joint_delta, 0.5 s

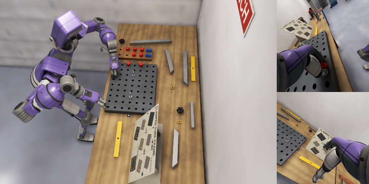R joints 92 108 -27 125 -76 82 -155, 346 -381 367, 0 0 -100, 100 0 0, 96, tips 15 -12 123, 21 106 124, 4 106 125, -13 107 122. L joints 62 59 -52 134 71 -62 -13, 350 97 60, 0 -1 -100, -26 97 -1, 21, tips 15 -28 124, 24 -64 125, 6 -65 125, -10 -43 56. Torso joints 403. Base. Camera 683 -1081 1529, -7 56 -82, 100 9 -2

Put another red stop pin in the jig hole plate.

L518504512513521483512506t500504499i500497500m500497501r500500500 B500500500
